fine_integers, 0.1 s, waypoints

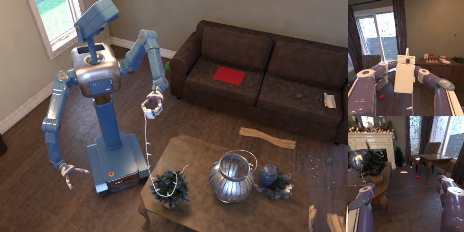R 570 -297 805, 81 56 -16, 57 -82 3, 126, tips 0 -75 146, 12 74 147, -12 74 147. L 702 185 1395, 82 -57 -5, -57 -81 -10, 31, tips 0 23 145, 12 -25 146, -12 -27 146. Camera 1674 -82 2342, -66 28 -70, 37 93 2
56967,-29726,80526,-20358,-6675,-17558,12610,0,-7489,14559,1151,7362,14674,-1151,7362,14674,70218,18459,139520,19223,-7148,18971,3119,0,2267,14526,1151,-2471,14590,-1152,-2655,14561

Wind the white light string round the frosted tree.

57043,-29700,80522,-20379,-6701,-17550,12610,0,-7487,14560,1151,7360,14675,-1152,7360,14675,68302,19321,137469,19452,-7110,18857,1678,0,206,13695,1151,-230,13731,-1152,-1646,14282
